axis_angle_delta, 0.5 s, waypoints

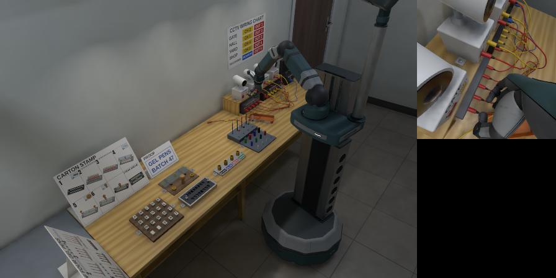R -56 -622 138, 56 -23 -80, -82 -3 -57, 13, tips 17 27 107, 17 67 108, 7 44 74. Base. Camera 1312 837 1243, -45 -67 -59, -81 59 -6

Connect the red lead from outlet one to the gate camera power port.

position: 5.3 4.4 -0.2; rotation: -0.32 0.23 0.92 14.2; thumb: 0.0 0.0 0.0; index: 0.0 0.0 0.0; middle: 0.0 0.0 0.0
base: 0.0 0.0 0.0
